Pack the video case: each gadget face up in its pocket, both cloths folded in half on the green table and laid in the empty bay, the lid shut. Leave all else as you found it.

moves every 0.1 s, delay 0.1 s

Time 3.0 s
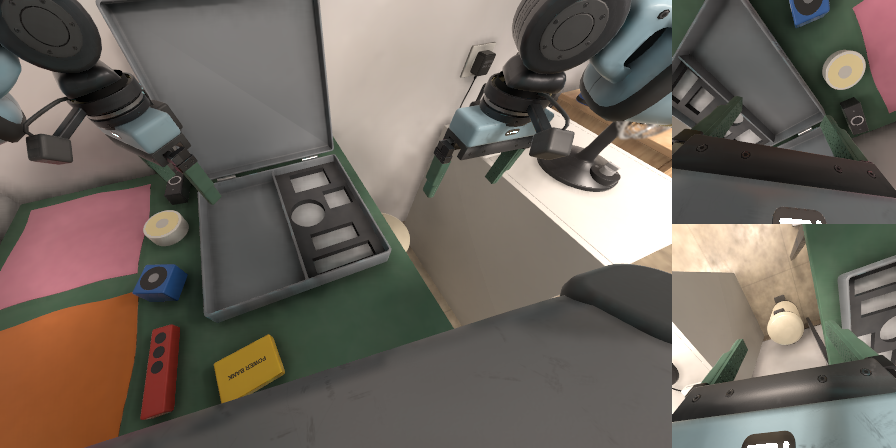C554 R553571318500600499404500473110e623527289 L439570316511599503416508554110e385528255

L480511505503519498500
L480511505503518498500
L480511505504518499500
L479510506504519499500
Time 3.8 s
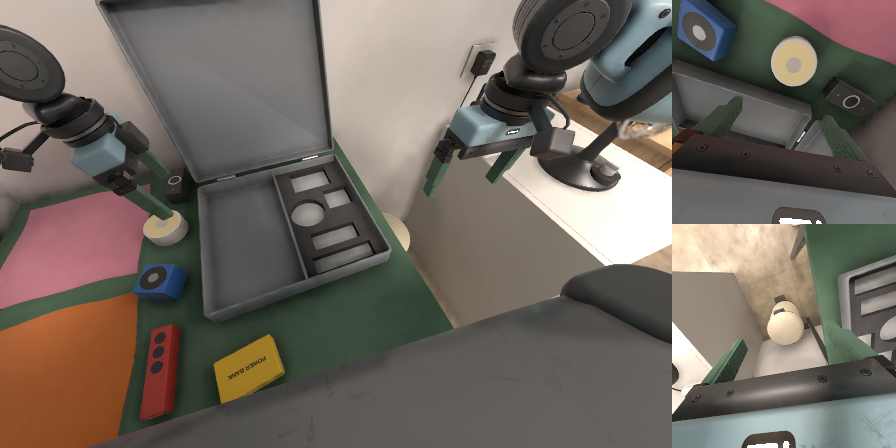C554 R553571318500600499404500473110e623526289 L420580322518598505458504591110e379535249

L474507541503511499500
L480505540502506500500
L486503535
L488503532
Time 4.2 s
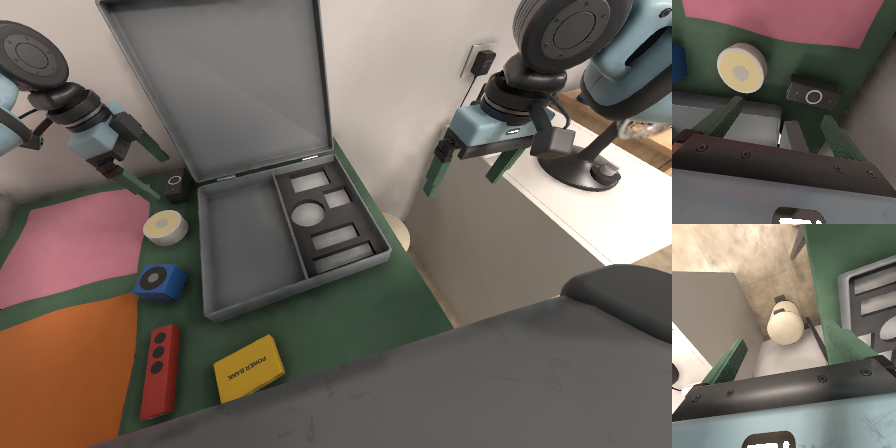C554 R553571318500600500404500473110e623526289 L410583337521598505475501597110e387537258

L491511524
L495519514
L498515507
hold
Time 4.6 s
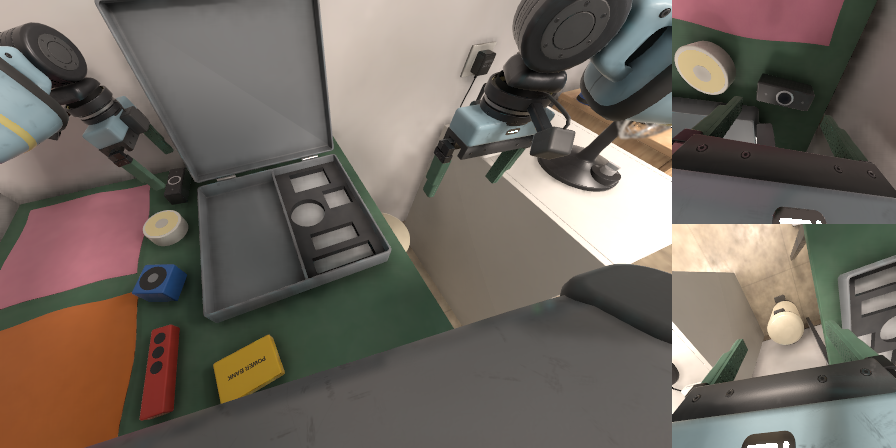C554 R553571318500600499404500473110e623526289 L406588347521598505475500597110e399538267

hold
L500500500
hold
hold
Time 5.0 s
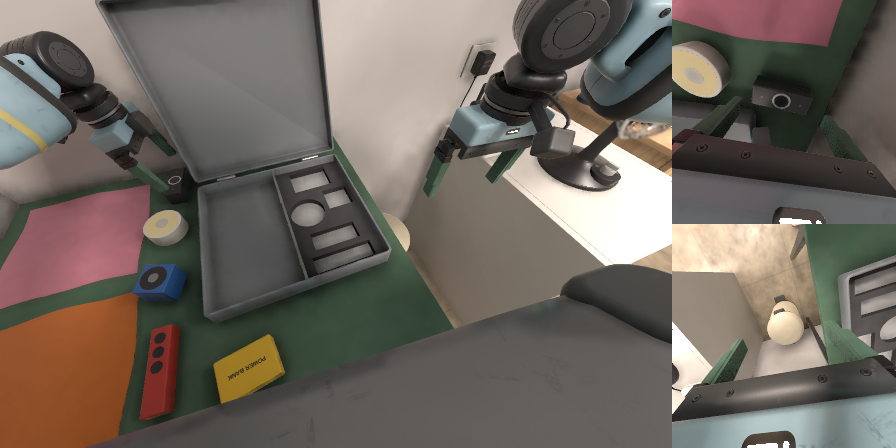C554 R553571318500600499404500473110e623526289 L406589348520598505475500597110e400539268

hold
L502509498500501500497
L503519496500502500492e494507496
L502524497
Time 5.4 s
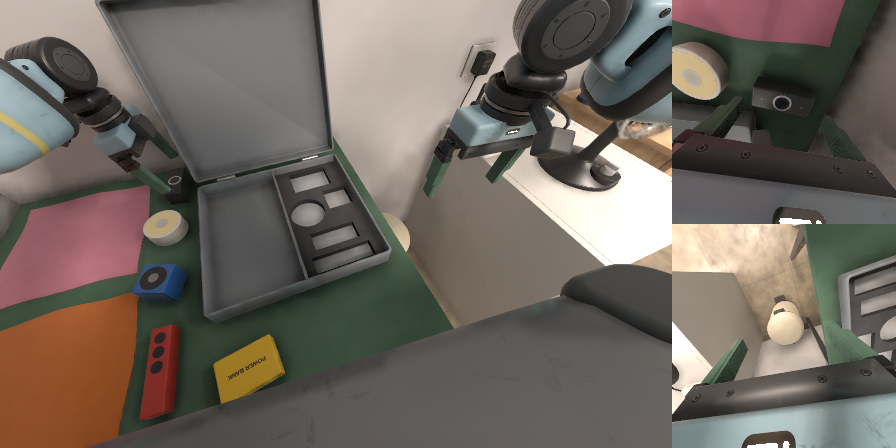C554 R553571318500600499404500473110e623526289 L406592347520598505476500597102e400539268

L501521499
L501512500
hold
L500500500
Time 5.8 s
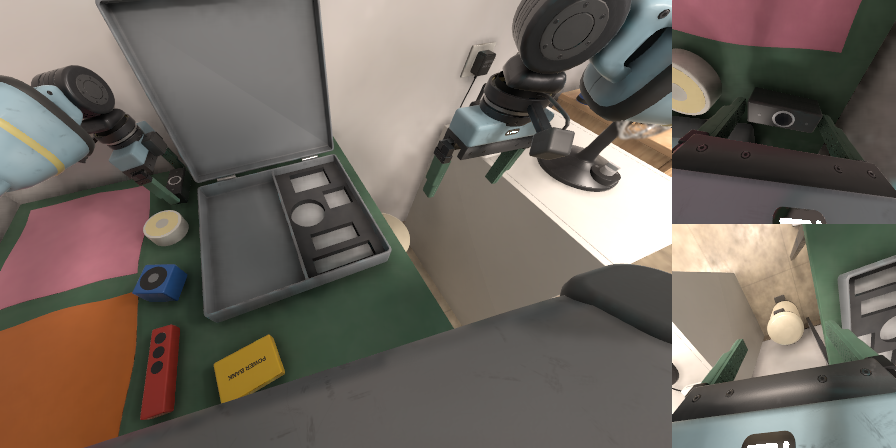C554 R553571318500600499404500473110e623526289 L407599347520598505477500597102e399543267

L500500500500500500481
hold
hold
hold
hold
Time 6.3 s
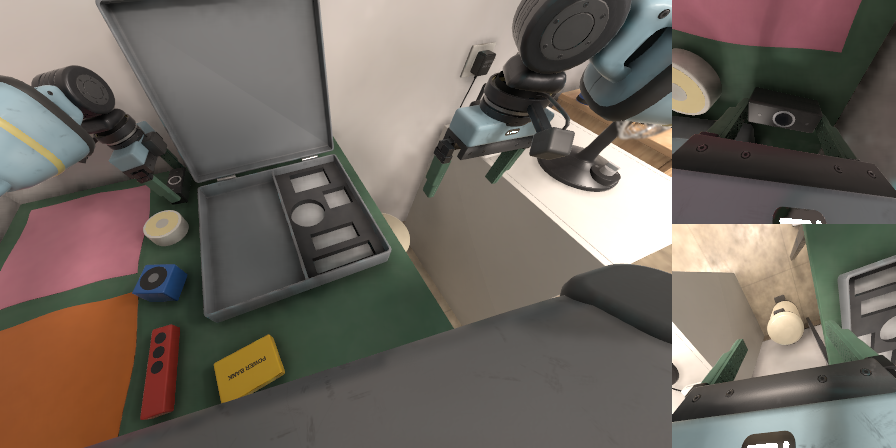C554 R553571318500600499404500473110e623526289 L407599347520598505476500597089e399543267

L500500500500500500493
L500500500500500500504
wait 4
L500486500
L501472498
L504462489
L508462478
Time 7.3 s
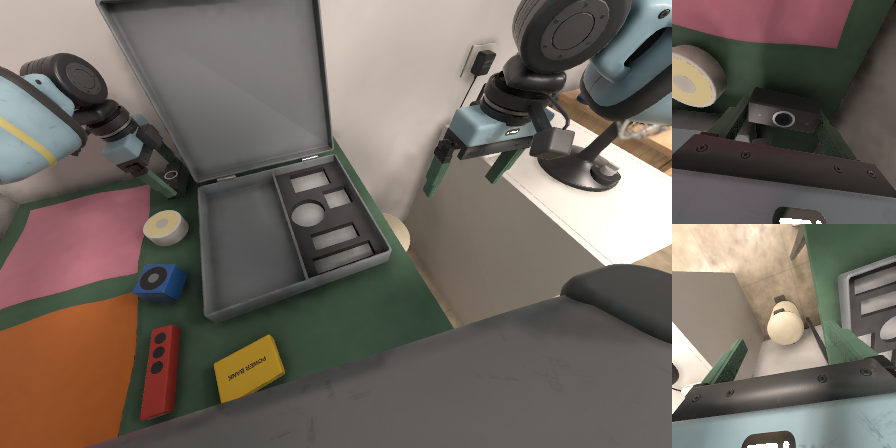C554 R553571318500600499404500473110e623526289 L407593347520598505476500597089e398541266

L512475468e467491473
L515491461e466497469
L522500458499504500500e472501472
L532501459499509500500e481502480
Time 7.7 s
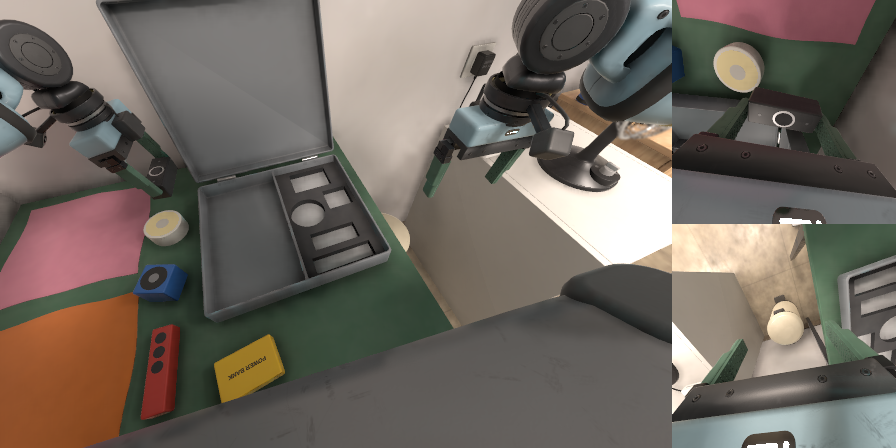C554 R553571318500600499404500473110e623527289 L412583334520598506476499597089e385537256

L539501466499514501500e492501491
L542501478500517502500e502500502
L542501488500519502500
L541502493499520502500
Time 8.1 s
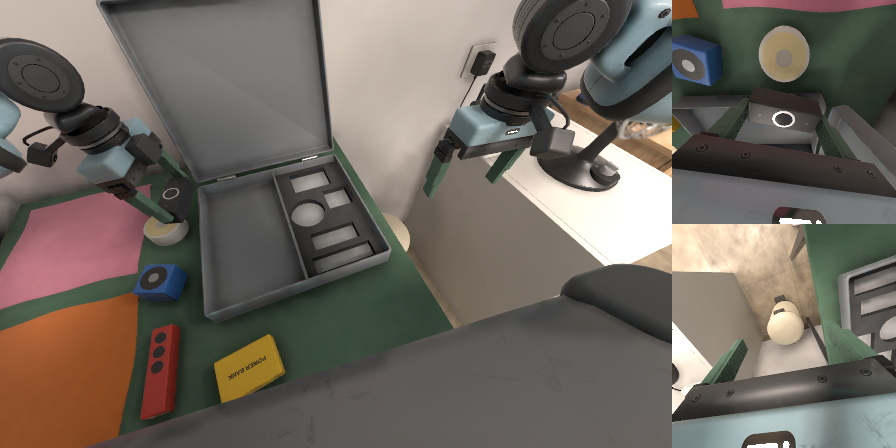C554 R553571318500600500404500473110e623526290 L427582321518598503495498600089e381537251

L540500495500520501500
L539500495500519501500
L538500495500519501500
L539500495499519500500e522496518
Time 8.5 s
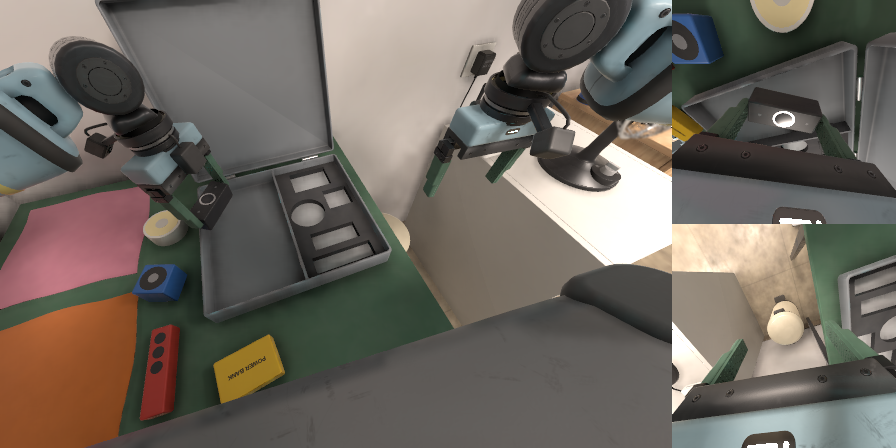C554 R553571318500600499404500473110e623526289 L444583318516599497524499597089e388537259

L539500495499519500500
L538499496500519500500
L538499496500519500500
L538499496499519500500
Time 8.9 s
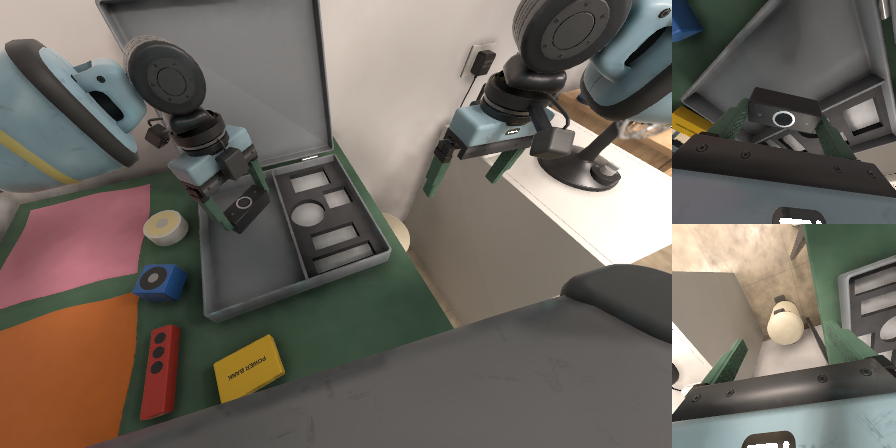C554 R553571318500600499404500473110e623526289 L461583316514599492551500586089e398536267

L539500496499519499500
L539500495499519499500e532498515
L539500495499519499500e532497513
L539499496499519499500e534498512
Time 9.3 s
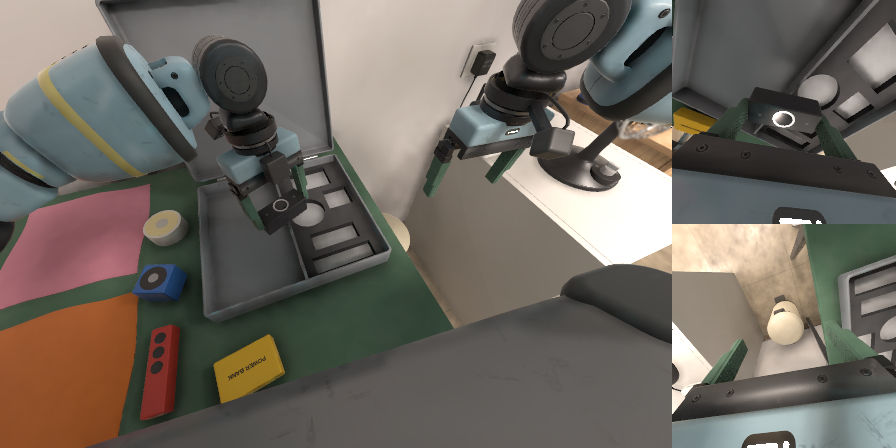C554 R553571318500600499404500473110e623526289 L478583314511598487573501568089e411537274

L538502496499519498500e535501511
L538505496499519498500
L531512496499515499500
L519520497500509499500
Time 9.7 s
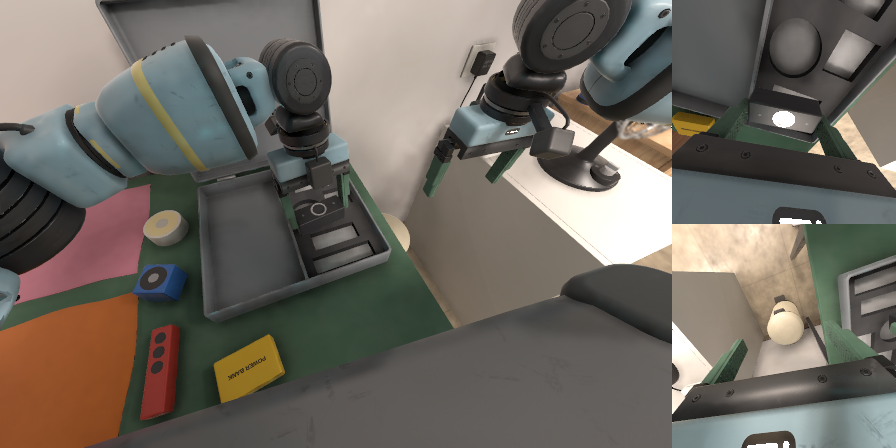C554 R553571318500600500404500473110e623526289 L495584312509598482590500544089e427537278

L508520499500504499500
L502510500
hold
L500499500500500500500
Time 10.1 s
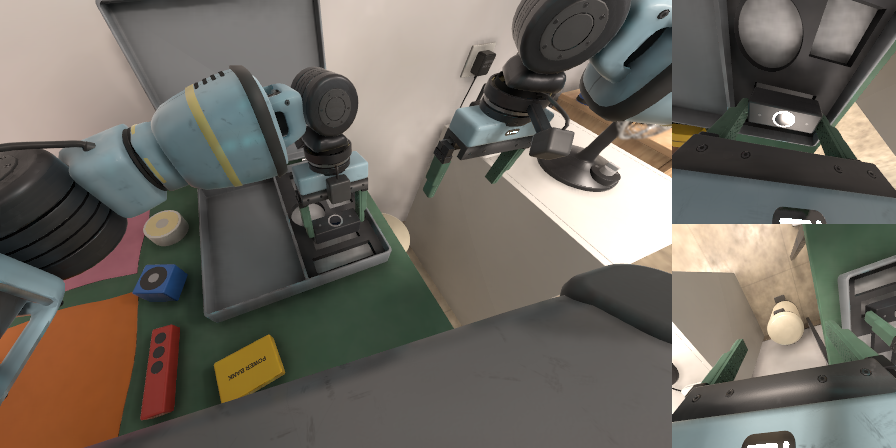C554 R553571318500600499404500473110e623526289 L500591311508598481593500536089e432541279

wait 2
L500501500
L500503499
L499505498500501500500
L499505498
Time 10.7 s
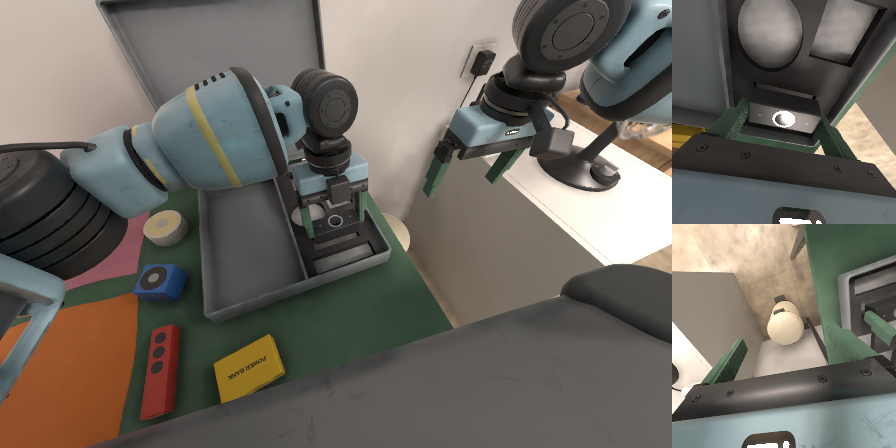C554 R553571318500600499404500473110e623526289 L500591311508598481593500536089e431541279

L500505499
L500505500
L500505500
L500505500
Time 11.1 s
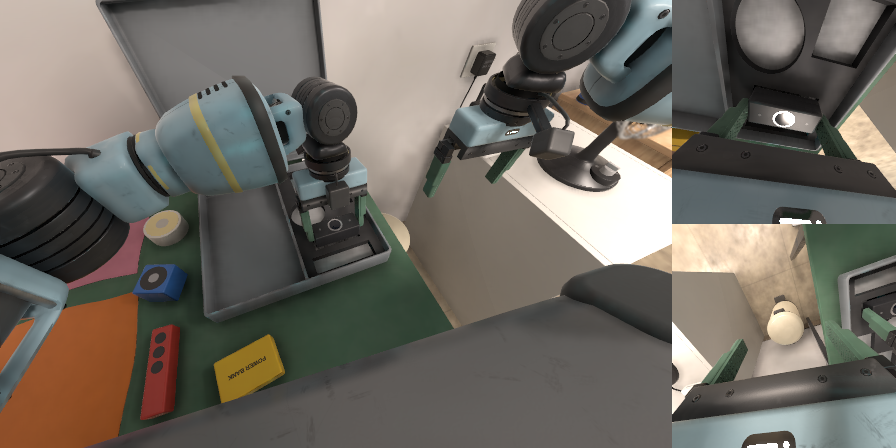C554 R553571318500600499404500473110e623526289 L500593311507598481594500535089e431543279

L500505500
L500505500
L500505500
L500505500
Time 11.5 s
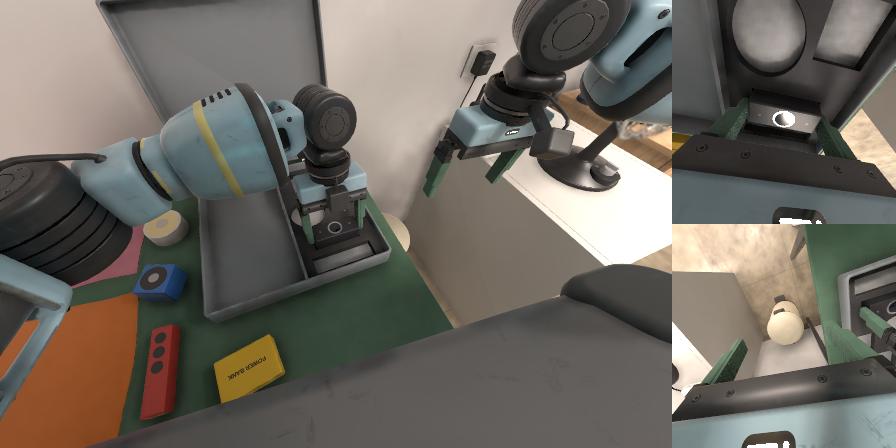C554 R553571318500600499404500473110e623526289 L500596311508598480594500535089e431544279

L500504500
hold
hold
L500500500
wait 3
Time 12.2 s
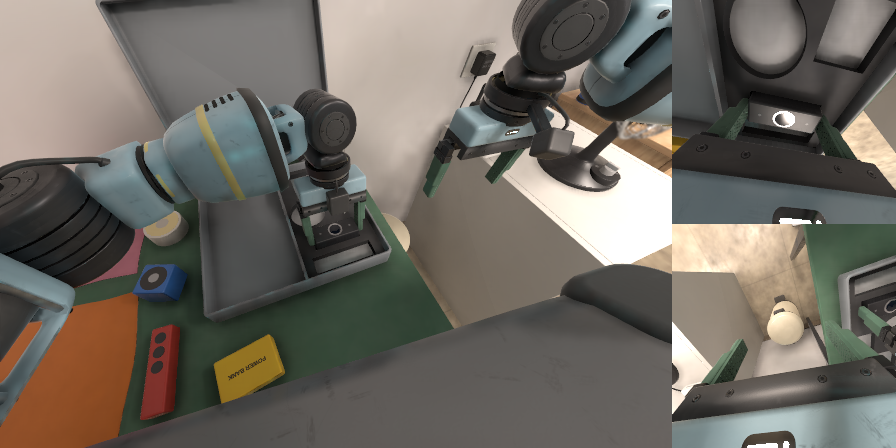C554 R553571318500600499404500473110e623526289 L500597311507598480594500535089e431545279

L500500500500500500510
L500500500500500500509
hold
hold
L500496500
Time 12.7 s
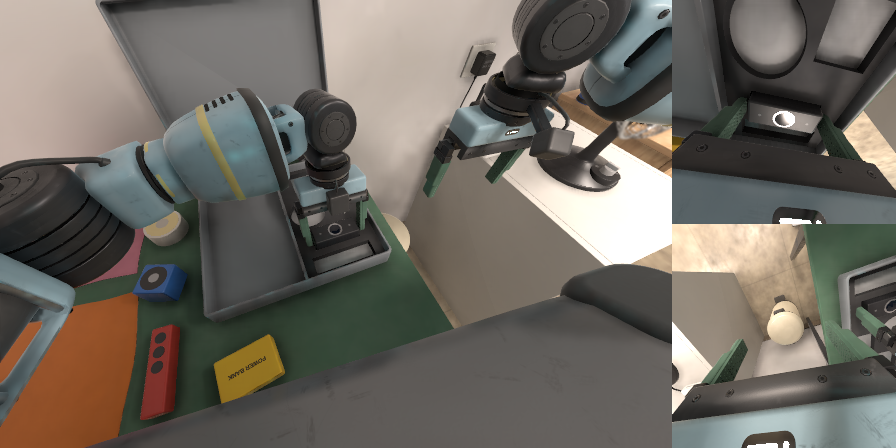C554 R553571318500600499404500473110e623526289 L500597311507598480594500535098e431545279

L500486500
L499474500
L499464500
L495459504502499501496
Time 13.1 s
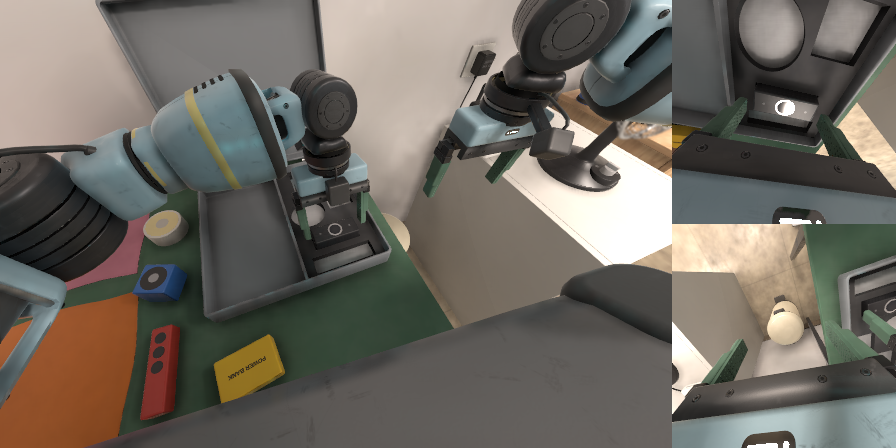C554 R553571318500600499404500473110e623526289 L500589311507598481594500535098e431542279

L486459513506496502500e492472498
L477461520509494502496
L473463524510493502500
L471465526511493503496
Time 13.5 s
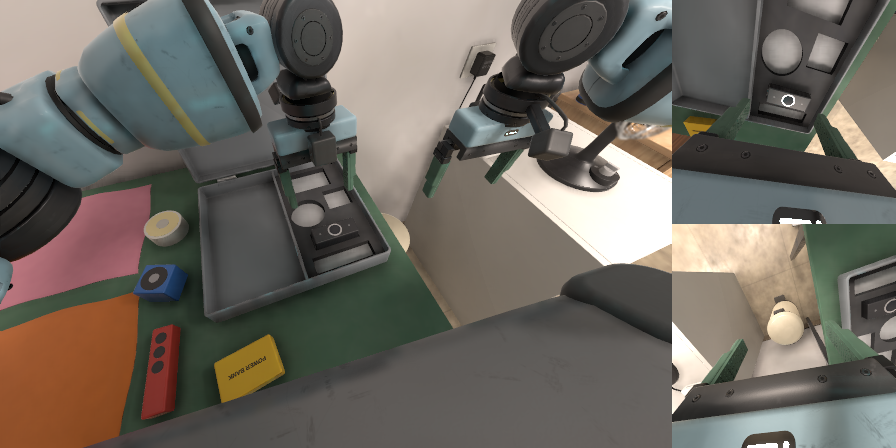C554 R553571318500600499404500473110e623527290 L493572317506599491591498541090e428531278

L470464527512493503500
L470464527512493502496
L470464527512493502500e487477491
L470464527512493502496e489478491
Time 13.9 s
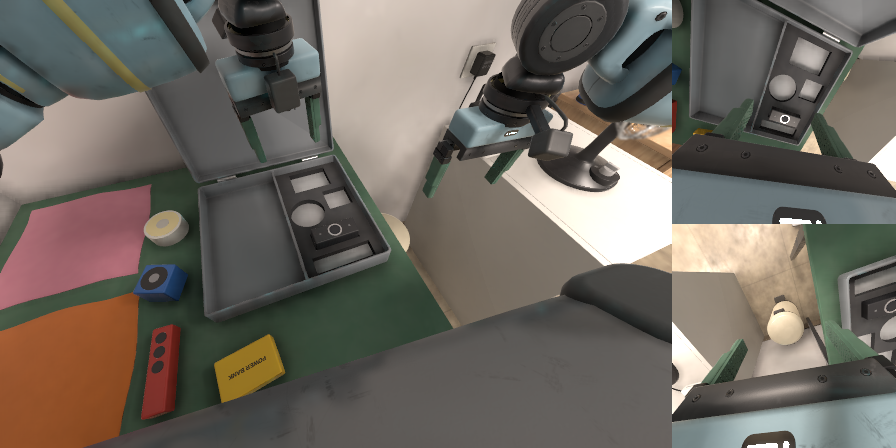C554 R553571318500600499404500473110e623527290 L480556329502600509587494550082e422522276

L471464527512493501500e492479492
L470464528512492501496
L470464528513492500500
L470464527513493500496
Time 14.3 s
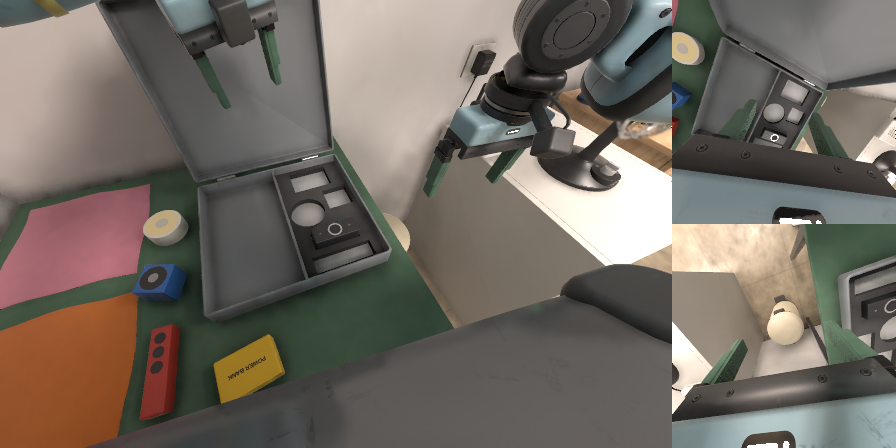C554 R553571318500600500404500473110e623526289 L467540340499596526581486557074e418512272

L469464527513493500500
L470464528513493500496
L470464528513493499500
L471464527513494499496
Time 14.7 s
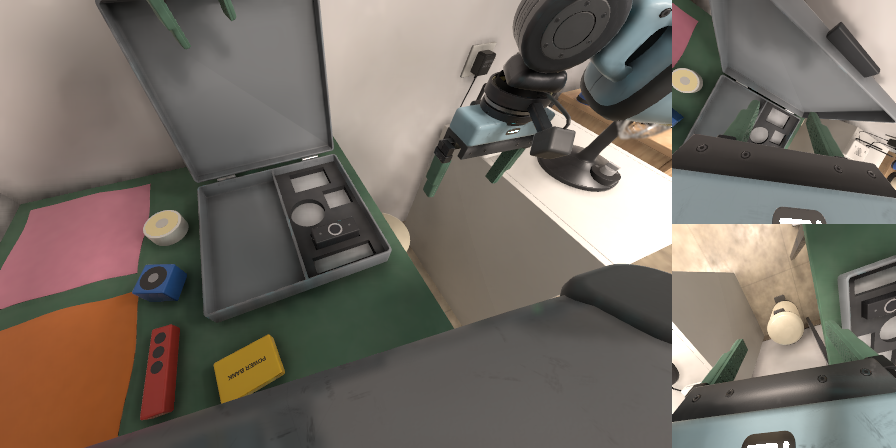C554 R553571318500600500404500473110e623526289 L453524352495590544574474562066e417507269

L471464527513494499500
L473467525512494499500e507487496
L479475520509495499500
L486483513506497499500
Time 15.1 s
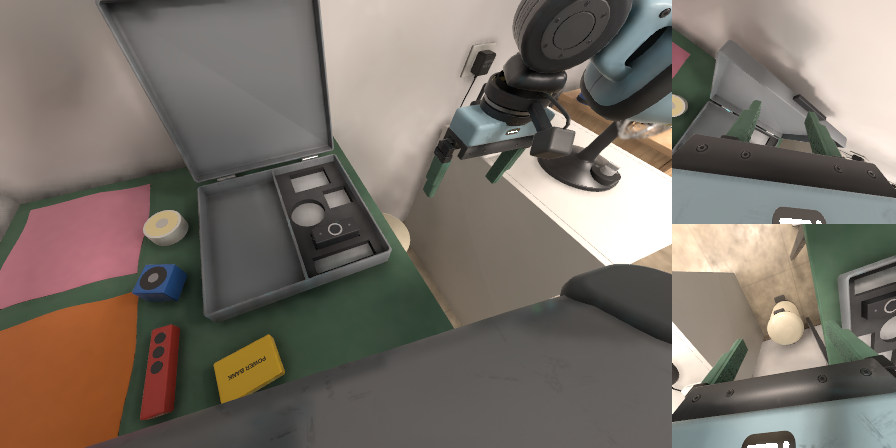C554 R553571318500600499404500473110e623526289 L441509363492581558568461562062e419501268

L494492506
L499498502502500500497
L500500500
hold
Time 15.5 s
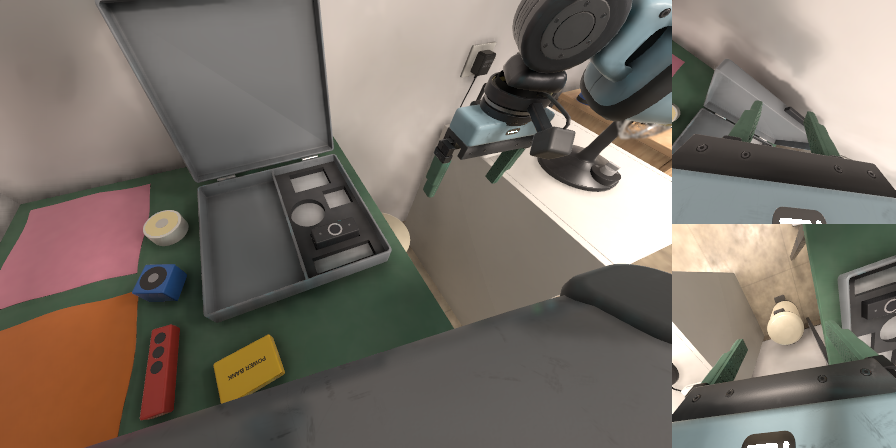C554 R553571318500600499404500473110e623526289 L439506366492578562567458562059e421500268

hold
hold
B499500502
B497499510
B493498522
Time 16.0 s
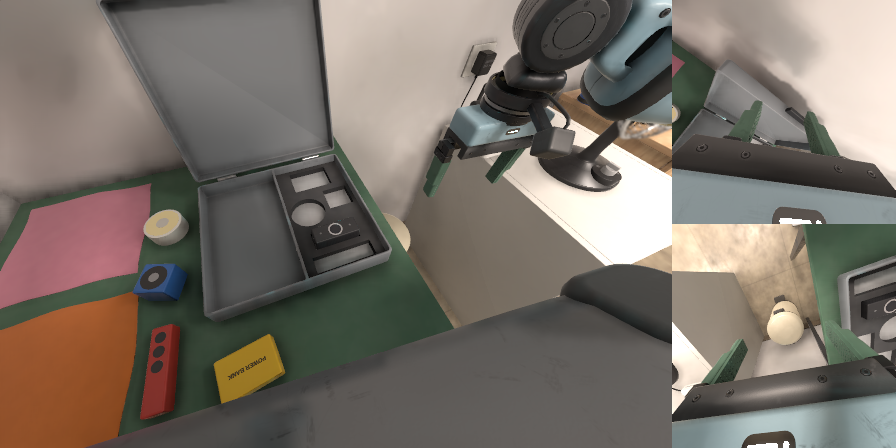C554 R553571318500600499404500473110e624526289 L438506366492578562567458562059e420500268

B488497536
B483497548
B480496558
B477495565
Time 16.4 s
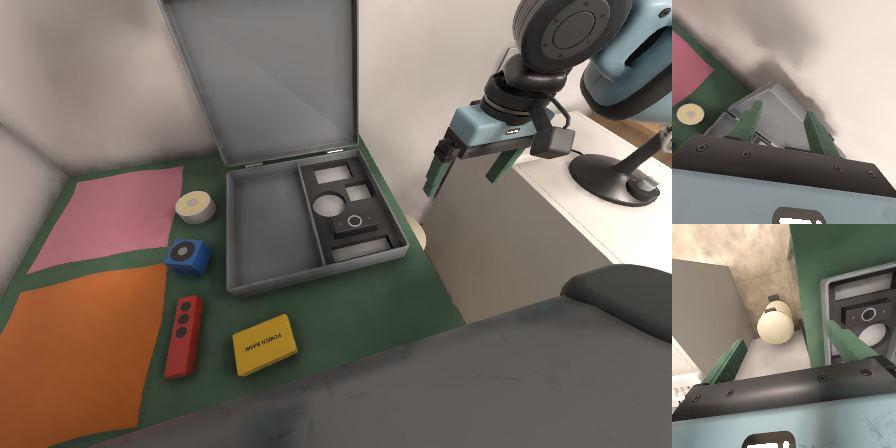C554 R553571318500600499404500473110e625526288 L438507366492578562567458562059e421500270

B476493571
B475493575
B475493576
B475494574
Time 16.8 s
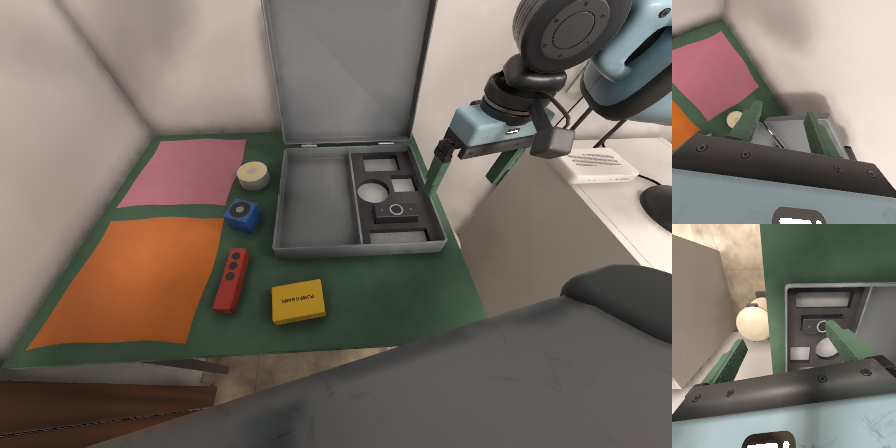C554 R553571318500600499404500473110e625526287 L438506366492578562567458561059e421500271

B476494569
B479495562
B482496553
B486496543
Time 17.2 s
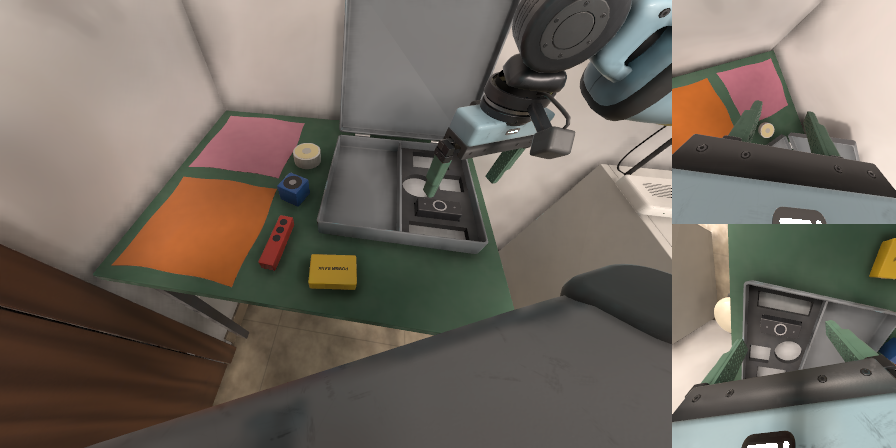C554 R553571318501600499404500473110e625526288 L438506366492578562567458561059e421500271

B490497531
B494499518
hold
hold
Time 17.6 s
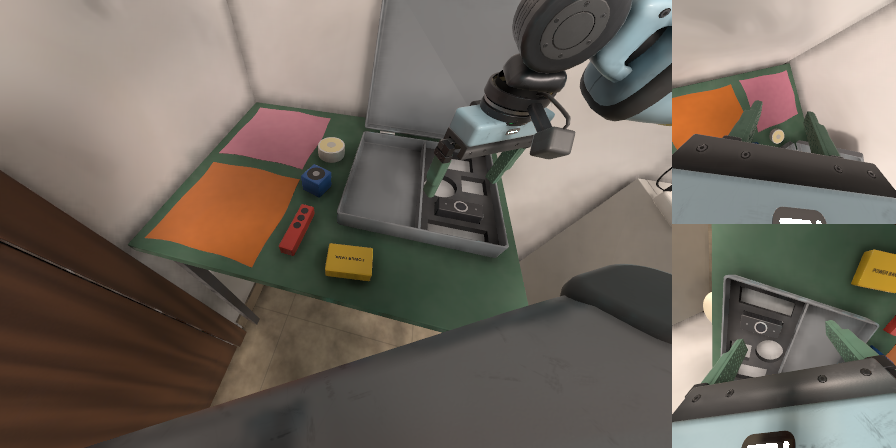C554 R553571318500600499404500473110e623526290 L439506366492578562567458561059e420500268

hold
hold
hold
hold
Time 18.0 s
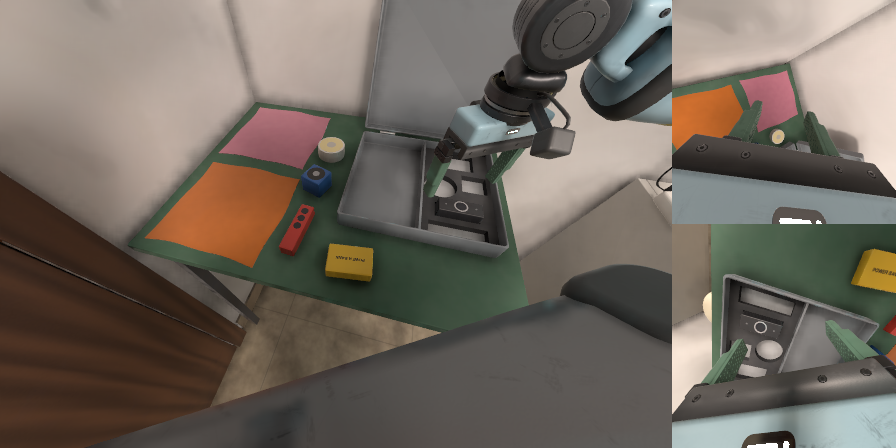C554 R553571318500600499404500473110e623526289 L438506366492578562567458562059e420500267

hold
R489503495500503500500
R477506489500506500500
R465509484500508500500
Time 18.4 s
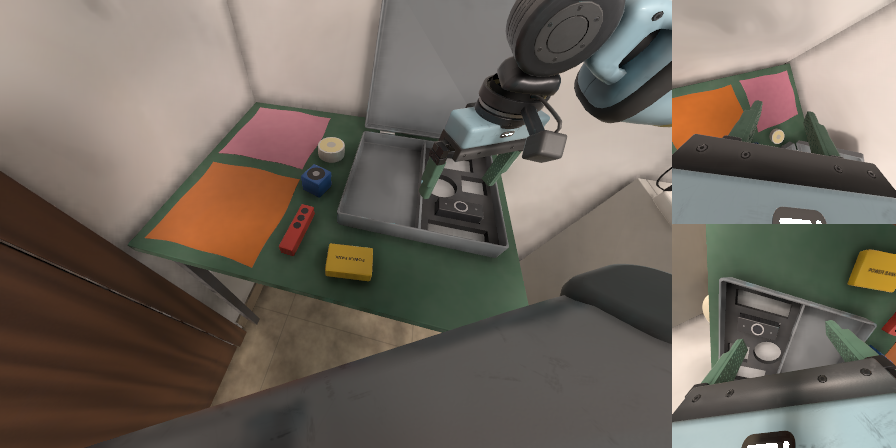C554 R550572316500600499403500476110e622526290 L438506366492578562567458562059e420500268

R458511481500510500500
R454512479500511500500e464494525
R453512479500512500500e461492524
R453512479500512501500
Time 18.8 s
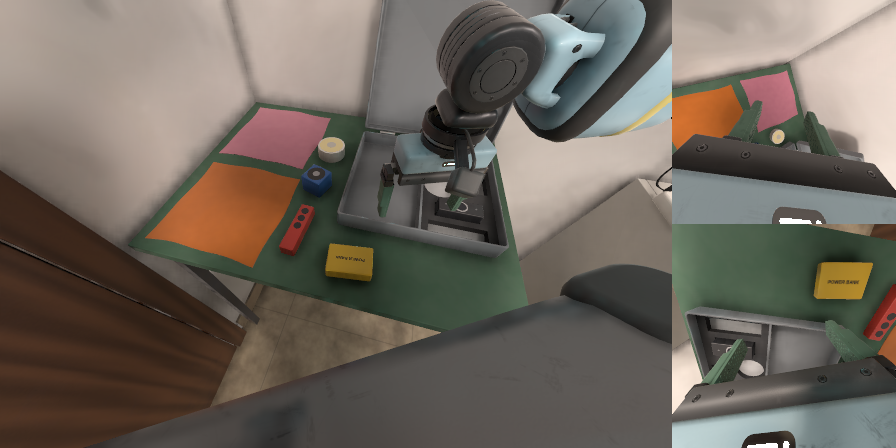C554 R532576308501600500400501491110e610525300 L438507366492578562567458562059e420500268

R454513479500511501500
R455515480500511501500
R460518482500510500500
R473521488500507500500
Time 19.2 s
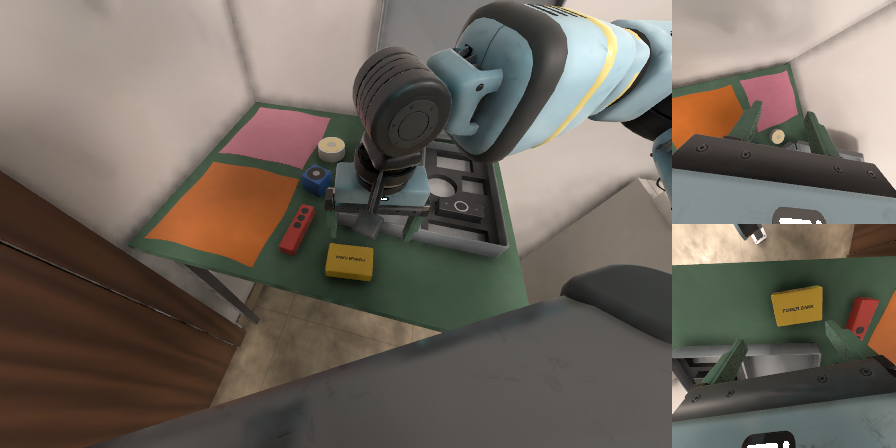C554 R512582299500600500400500508110e590524309 L438506366492578562567458562059e420500267

R488521494e485506504
R497514498500501501500e496503501
Re500501500
hold
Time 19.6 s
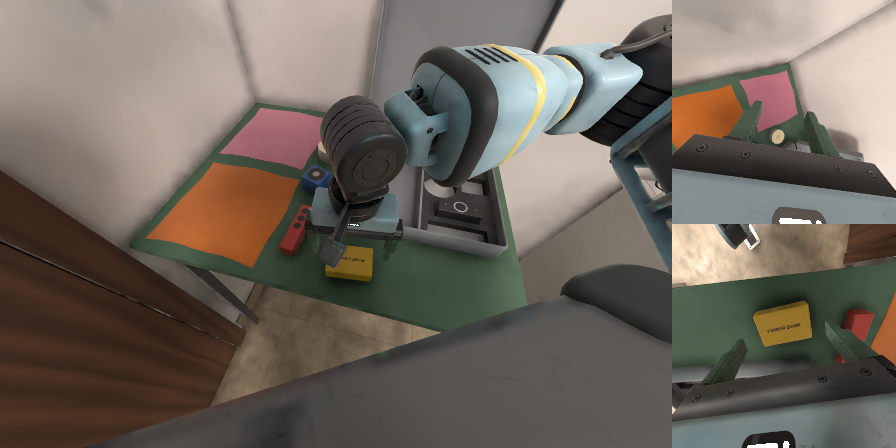C554 R507590297500600500401500513110e581527312 L439507366492578562567458561059e420500268

hold
hold
hold
hold
R500510501500500500493
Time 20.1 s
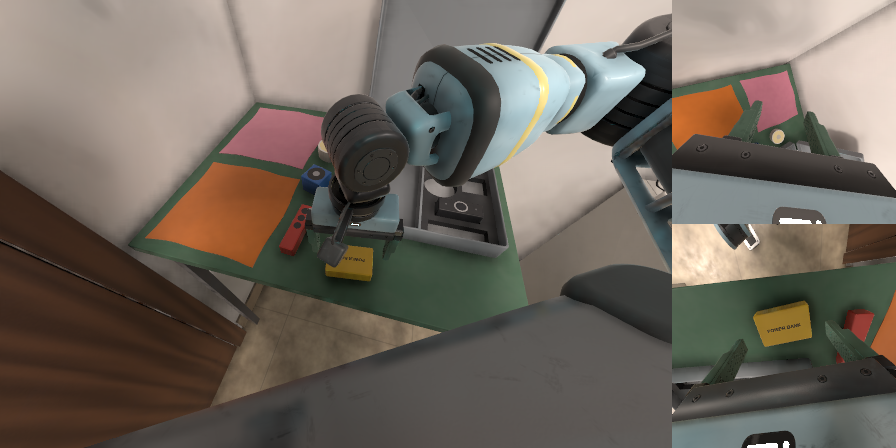C554 R507589297500600500401500513110e582527312 L438507366492578562567458562059e420500268

R501520502500500500487
R501523501
R500520501
R500512500
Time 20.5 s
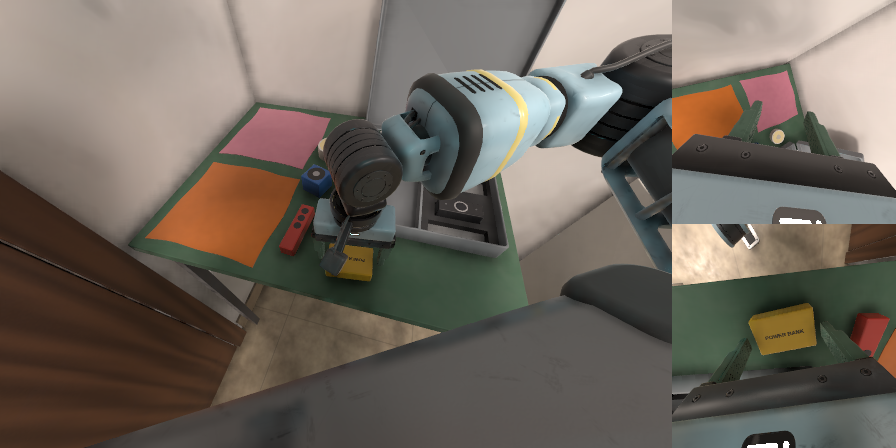C554 R507597297500600500401500513097e582531312 L438507366492578562567458562059e420500267

R500504500
hold
R500500500500500500481
hold
hold
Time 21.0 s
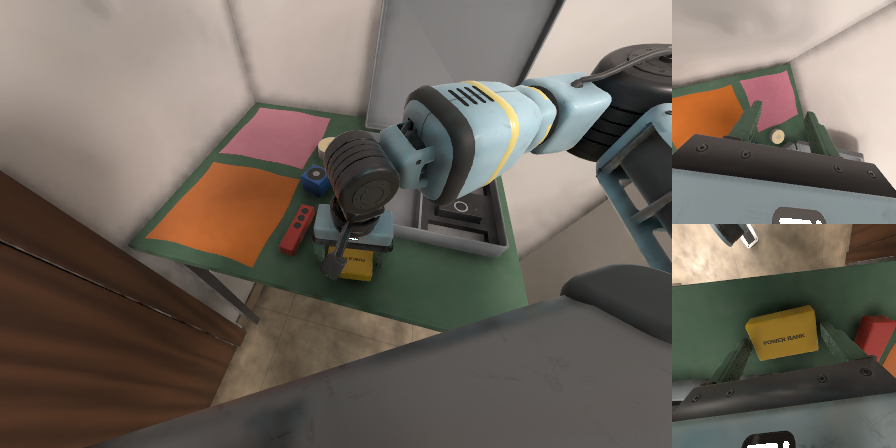C554 R507599297500600500401500513096e581533312 L438507366492578562567458562059e420500268

hold
hold
R500500500500500500493
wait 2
R500488500
R501474501
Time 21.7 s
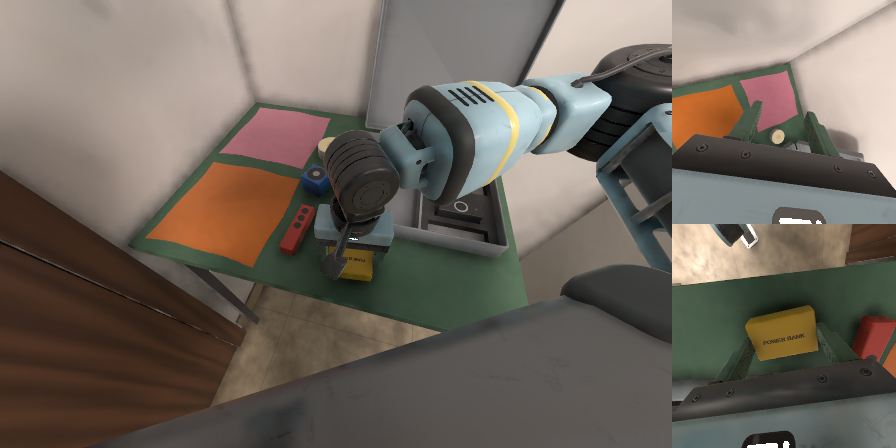C554 R507599297500600500401500513084e581533312 L438507366492578562567458562059e420500267

R506463506
R514461513
R525473524500502500500e528487490
R533489534e535497488
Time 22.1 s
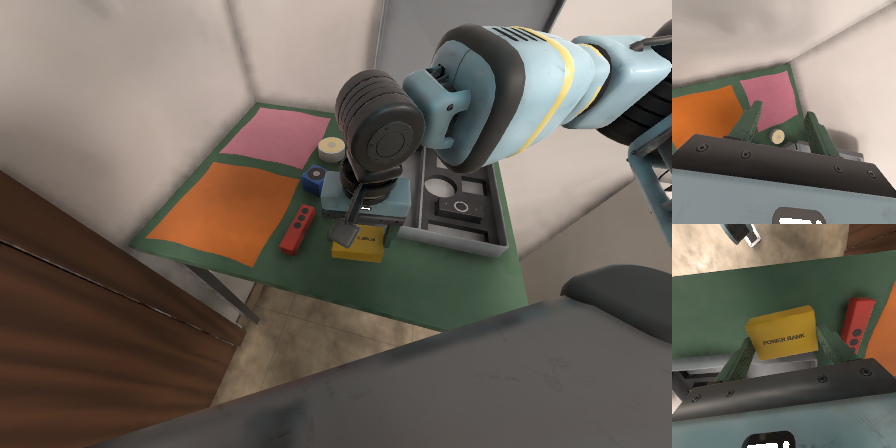C554 R511584301500600500401500513084e586526311 L438507366492578562567458561059e420500268

R538498538500502500500e538503486
R539500538500502500500e533505486
R538499538500502500500e529505486
R537499538500503500500e525505487
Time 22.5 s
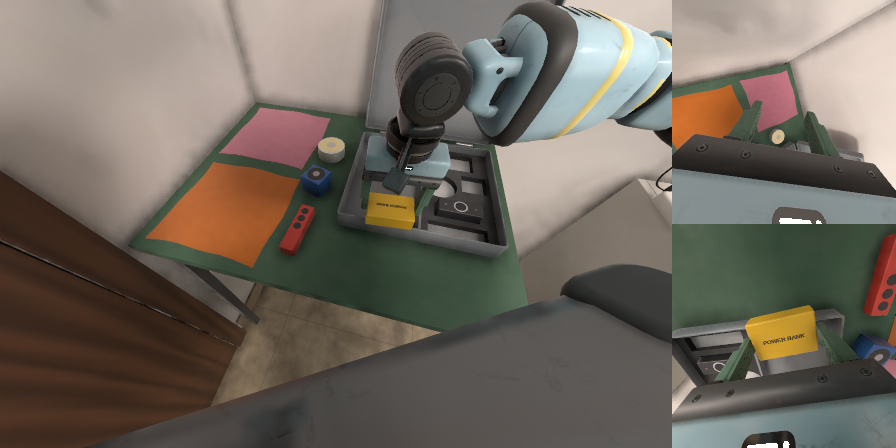C554 R528583317500600500401500516084e601527305 L438507366492578562567458561059e420500268

R538499538e522503487
R538499538501502499500e518502489
R538499538501502499500e514503491
R537499538500502500500e511503493
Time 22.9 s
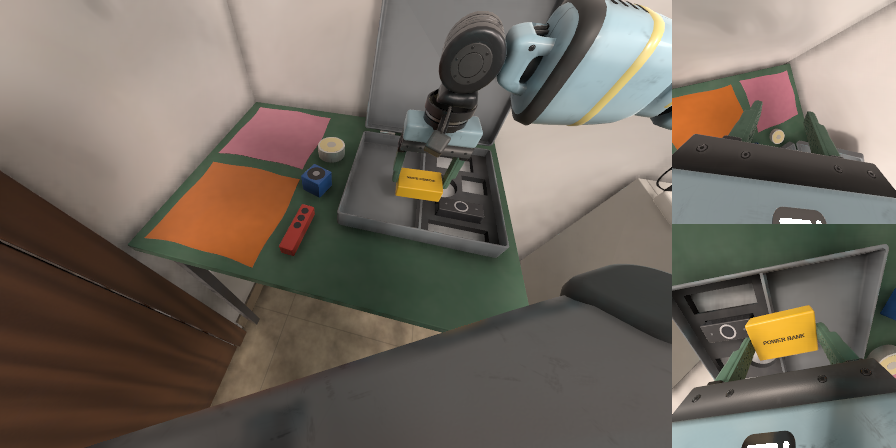C554 R544582334500600500402500519084e611528299 L438506366492578562567458562059e420500267

R538500538500503500500e509502494
R538500538
R538500537501502500500
R537500537501502500500
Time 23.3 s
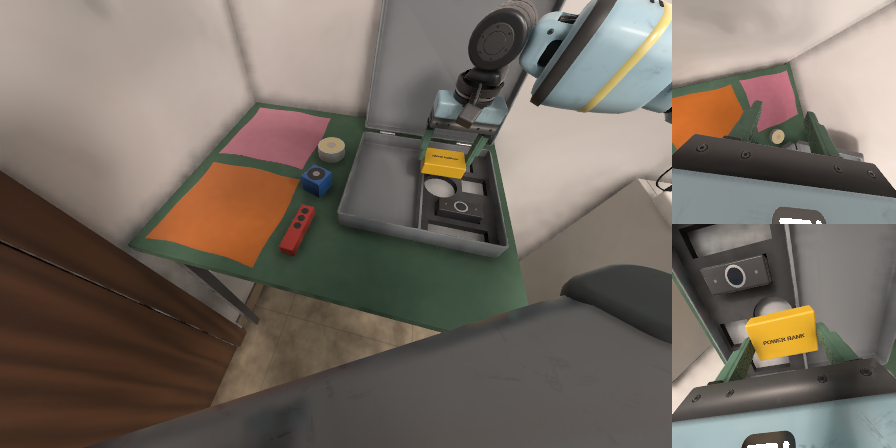C554 R561583351500600499403500522084e615529297 L438507366492578562567458561059e420500268

R536503536501502499500
R532509533500502499500
R521517522e493504506
R509520511501501500500e497505503
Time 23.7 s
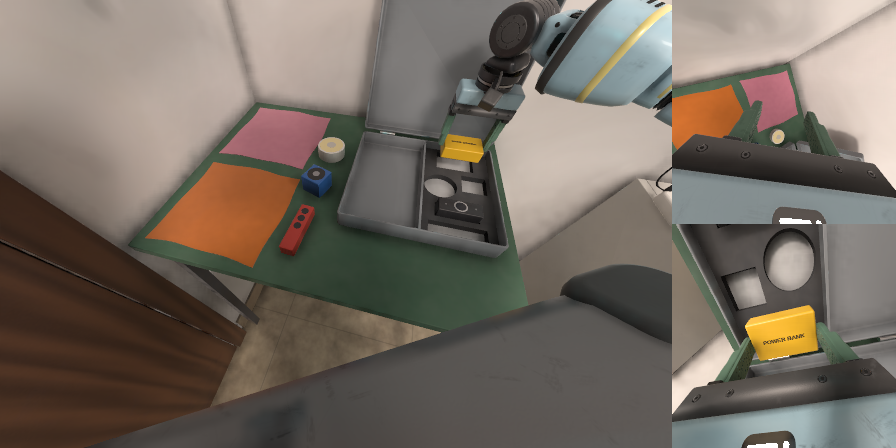C554 R576586365500600499403500526084e614531298 L438507366492578562567458562059e420500267

R501513503e499504502
hold
R499500500
hold
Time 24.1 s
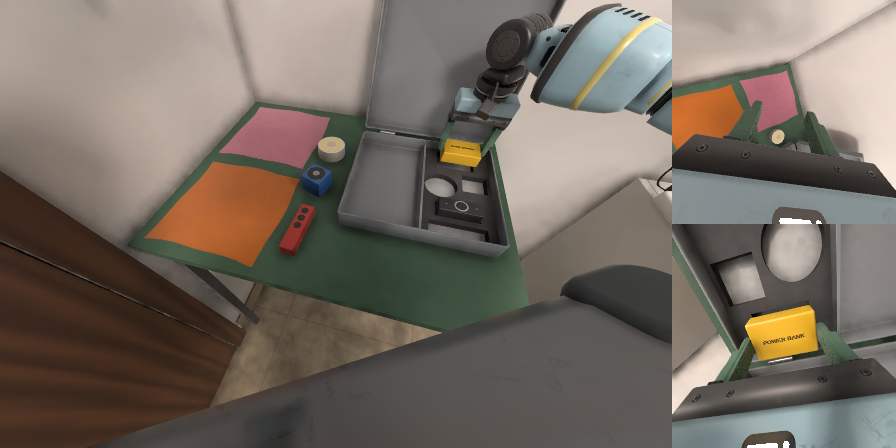C554 R577590366500600500403500526084e613532299 L439506366492578562567458562059e420500267

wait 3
R500501499
R500503500
R500504500500499500500
R500504500
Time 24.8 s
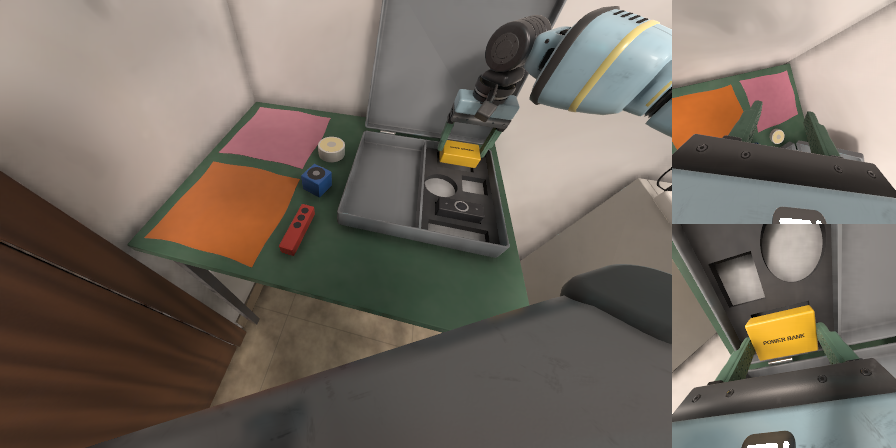C554 R577591366500600500403500526084e613533299 L438506366492578562567458562059e420500267

R500505500
R500505500
R500505500
R500504500
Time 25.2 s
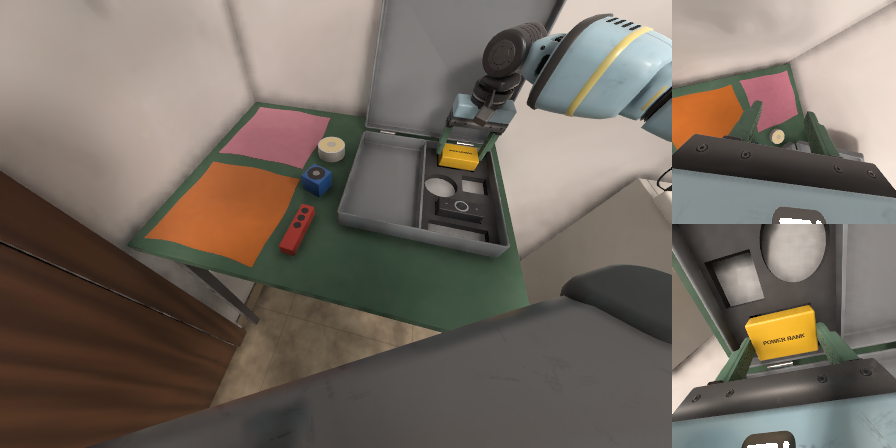C554 R577593366500600500403500525084e613534299 L438506366492578562567458562059e420500267

R500504500
R500505500
R500505500
R500505500
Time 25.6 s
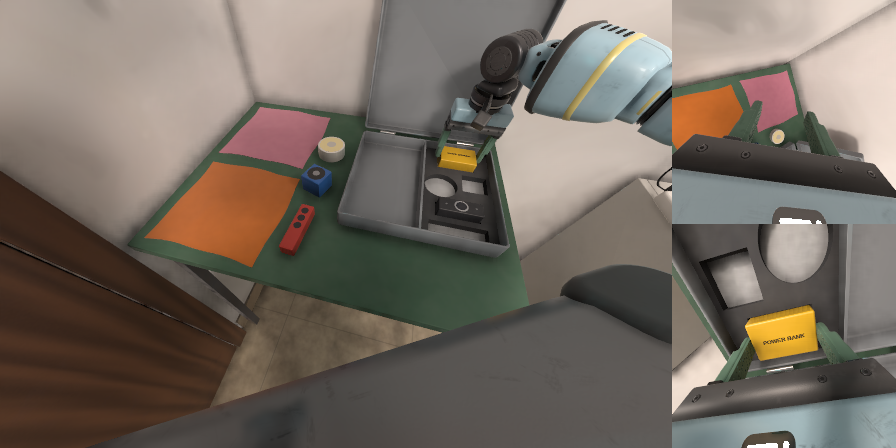C554 R577596366500600500403500525084e613534299 L438506366492578562567458562059e420500267

R500503500
hold
hold
R500500500500500500510
R500500500500500500509
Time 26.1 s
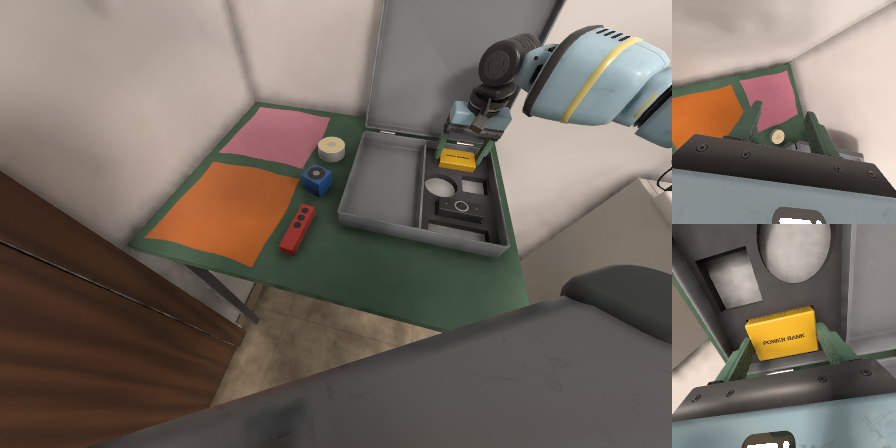C554 R577597366500600500403500525084e613535299 L438506366492578562567458562059e420500267

hold
hold
R499498500
R500487500
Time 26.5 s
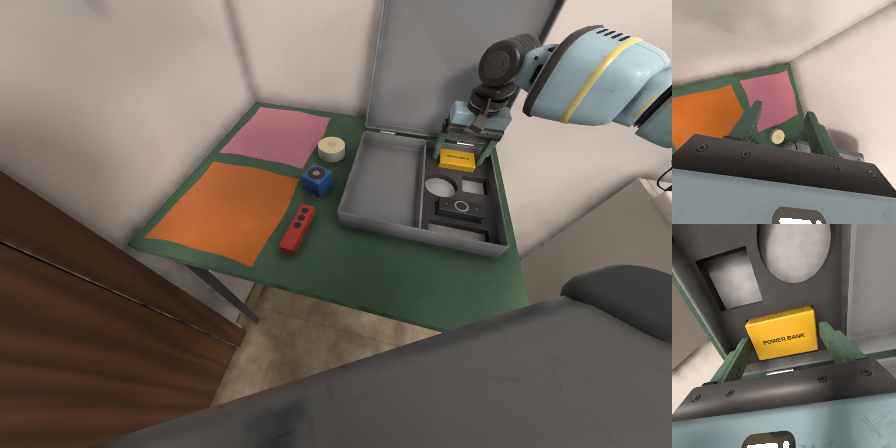C554 R577597366500600500403500525093e613535299 L438506366492578562567458562059e420500267

R498474500
R489467501501498500500
R477467503501496500500e487484508
R462479507502493500500e478488513
